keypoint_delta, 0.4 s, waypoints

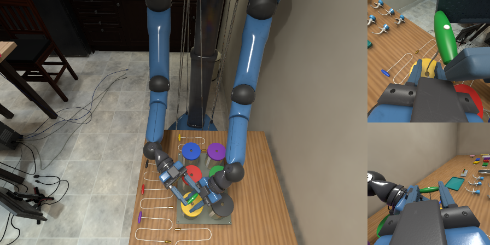R 33 647 138, 66 9 -75, -75 1 -66, 49. L 36 758 132, -69 62 -38, -49 0 87, 34. Camera 1748, 1 82 57, 100 -1 0

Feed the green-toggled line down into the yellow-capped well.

R501500501494500493508500506 L547481526487500522512501478
